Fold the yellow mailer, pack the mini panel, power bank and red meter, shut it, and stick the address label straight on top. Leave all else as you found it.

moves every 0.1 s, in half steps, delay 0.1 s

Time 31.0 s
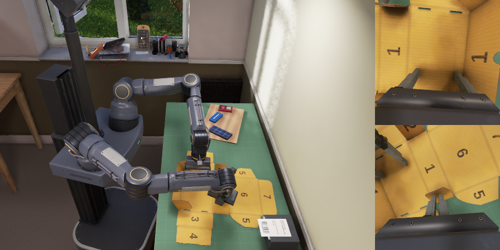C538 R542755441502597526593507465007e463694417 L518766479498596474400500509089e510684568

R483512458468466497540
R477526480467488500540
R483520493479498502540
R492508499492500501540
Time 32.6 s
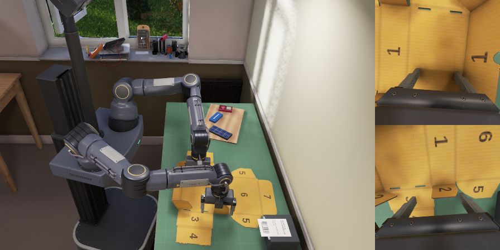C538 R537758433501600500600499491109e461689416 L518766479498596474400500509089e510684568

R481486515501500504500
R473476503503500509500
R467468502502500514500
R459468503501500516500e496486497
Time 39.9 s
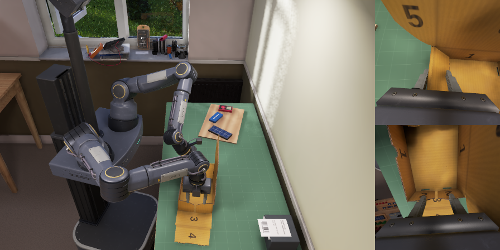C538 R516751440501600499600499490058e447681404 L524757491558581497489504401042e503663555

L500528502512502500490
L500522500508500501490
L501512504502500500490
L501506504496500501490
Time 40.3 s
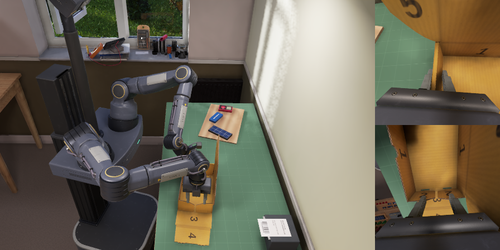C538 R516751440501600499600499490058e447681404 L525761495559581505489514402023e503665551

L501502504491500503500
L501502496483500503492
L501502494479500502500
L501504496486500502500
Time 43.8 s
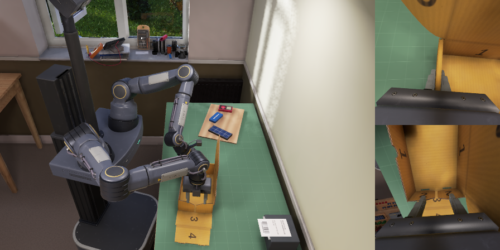C538 R516750439502600498599498490061e447680404 L525762495558581494490499401009e505666558

L500506500
hold
L500508500
L500516500499500494500
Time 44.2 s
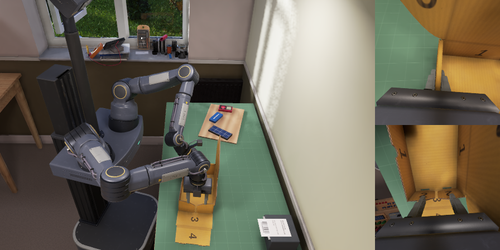C538 R517751439501600499599498490061e447680404 L525762495558581494489500401009e505666558

L502526500499500492500
L502534500500500490500
L502538500498500487500
L502536500498500486500
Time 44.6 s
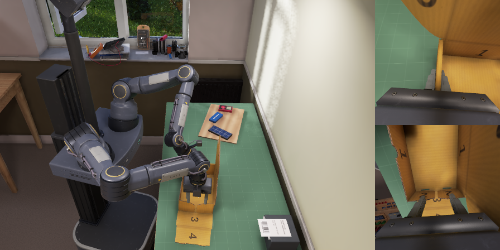C538 R516751440502600499600498490061e447680404 L525763495559580494490500401010e505667558

hold
hold
hold
R490478490500504500500 L502536502498500487510
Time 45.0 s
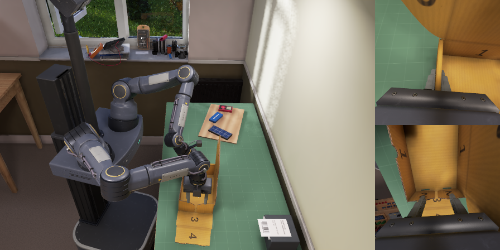C538 R516751440502600499600498490061e447680405 L525763495559580494490500401010e505667557

R478456476500514500460
R503508505500498500460 L500500500500500500500
R515534519500490500460
hold
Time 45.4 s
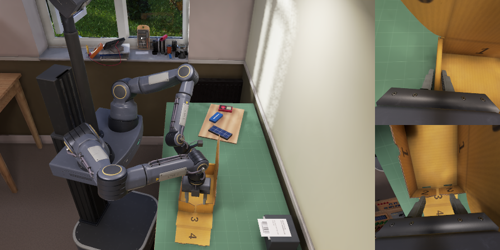C538 R516750439501600499599499490060e445677404 L525763494555583494489499401020e505666558

L498498502500500490490
R496498501500500500461 L496500501499500494500
L498502502
hold
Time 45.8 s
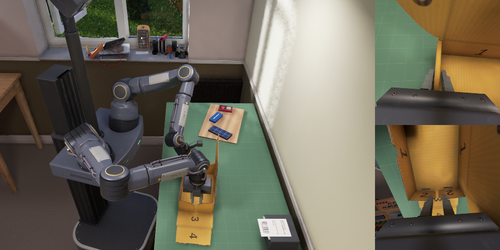C538 R516750439501600499599499490015e447678404 L525763494558581494489500401013e505666557

hold
R486476487500504500500e485494491 L497508504501504496500
R473456471500514500500 L497514504501508496500
R466462451498536498500 L495518503499506494500
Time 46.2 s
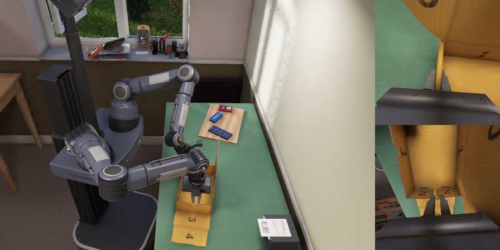C538 R515748438501600499599499489012e446678404 L526763494558581493488500401010e505666557

R469484436498556498500 L497522504499502492496
R474498427498568498500e457490480
R483506424498570498500e466498484 L495524505
R491514425496568497500e478504488
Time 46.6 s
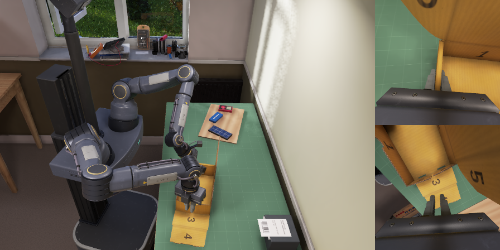C538 R509743425502600497588497453012e435672399 L526763494559580491486500401010e505666557

R497522424496570497500e487510492
R502530427498570498500e499514496 L497522508
R506532430498568498500e505518497
R507540438496568497500e509524497
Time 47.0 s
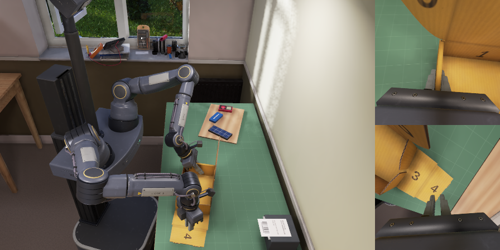C538 R508748408501600495552495415012e432674397 L526763493559581491486500401009e505666558

R503552448496570497500e513532498 L497522508499500492500
R502562468496566497500e516534501
R501568484496562497500e516538501
R499544496498540498500
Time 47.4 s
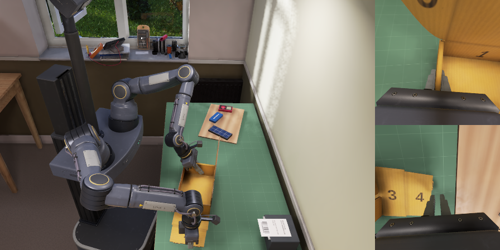C538 R509761396499600492498492400012e434680397 L526763493559581491486500401009e505666558

hold
hold
hold
R500498502
hold
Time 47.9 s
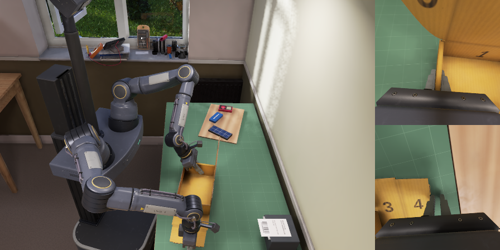C538 R509765396499600492486492401012e435683397 L526763493559581491486500401009e505666558

hold
R499498504
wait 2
R500498502
hold
R495504503500502500500
R487512506500504500500
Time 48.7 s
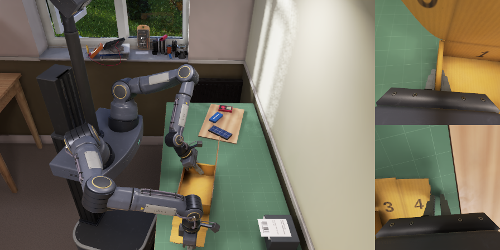C538 R509765396499600492486492401012e435683397 L526763493559581491486500401009e505666558

R486514510500504500500
R496506513
R500498514498502500500
R500490514498500502500
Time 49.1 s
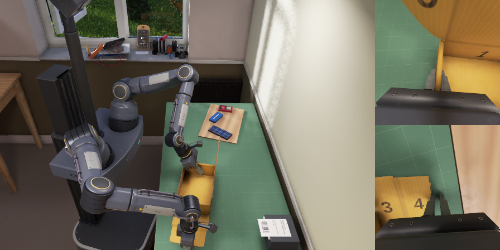C538 R507767397499600492484491402011e434683396 L526763493559581491485500401009e505666558

R502480514500500498500
R503472517507500493500
R504466523518498489500
R505462529527498486500
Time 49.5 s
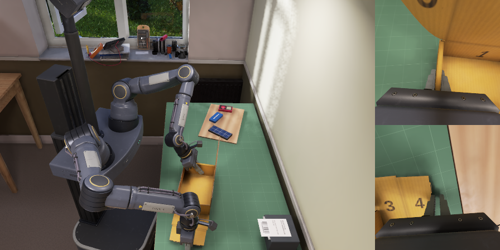C538 R507765397500599490482490402010e433680396 L526763493559581491485500401009e505666558

R505464531533500483500
R506472534535500484500e462524483
R506482534537500484500e466536484
R506488536540500483500e470546485
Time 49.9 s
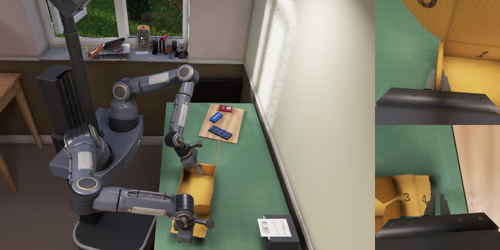C538 R508756402511599511483513402010e425681393 L526763493559581491485500401009e505666558

R508500536534502481500
R507516530520506479500
R507504532508510475520
R506466534499512471500
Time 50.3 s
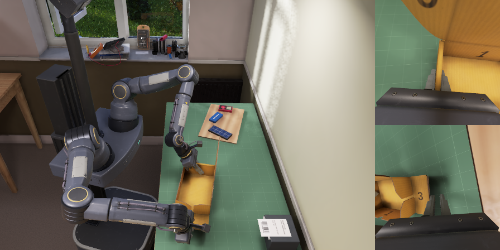C538 R510757408524592532484536408012e418689390 L526763494559581491485500401009e505666558

R509440542493512470540e456468494
R512440559491510472540e467458500
R515454576489510472540e487452506
R517472588488510474537e508450510
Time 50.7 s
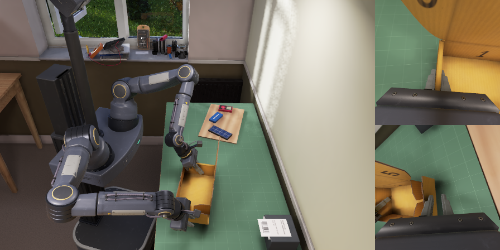C538 R511749415543586527484537408020e409683389 L526763494559580491485500401009e505666558

R518492596487506480500e536452514
R515520592484504489500e558476514
R511528567487502496500e557498512
R505514529
